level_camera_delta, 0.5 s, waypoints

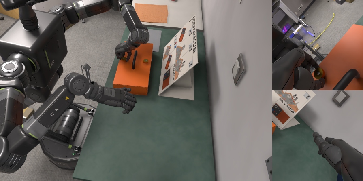R -61 670 474, 17 99 2, 98 -17 9, 0, tips 64 96 79, 23 77 104, 5 80 110, -13 75 105, -31 66 89. L -67 773 888, 0 100 0, 90 0 -43, 13, tips 15 -29 124, 15 -69 125, 6 -45 63, -10 -43 56, -22 -42 51. Base. Camera 862, 0 77 64, 100 0 0

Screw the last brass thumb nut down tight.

R500500500500500500500t499500500i500500500m500500500r500500500l500500500 L500501501500440500508t500506500i500495500m500500500r500500500l501501500 B500500500
